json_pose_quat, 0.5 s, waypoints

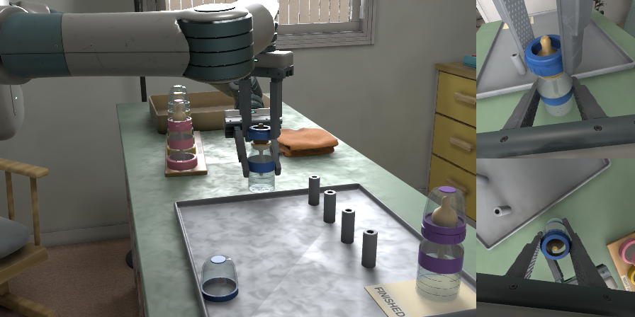R 610 -156 133, 0 0 -100, -69 72 0, 55. L 609 -163 51, -13 -86 -50, -99 15 0, 56. Base. Camera 260 -1221 442, 26 91 -31, 96 -28 -2
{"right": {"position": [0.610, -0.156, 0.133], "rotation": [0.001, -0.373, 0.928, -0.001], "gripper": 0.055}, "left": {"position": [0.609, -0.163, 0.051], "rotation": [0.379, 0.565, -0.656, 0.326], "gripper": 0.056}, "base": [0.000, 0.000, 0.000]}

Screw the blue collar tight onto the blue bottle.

{"right": {"position": [0.610, -0.156, 0.138], "rotation": [0.029, -0.373, 0.927, 0.007], "gripper": 0.047}, "left": {"gripper": 0.050}}
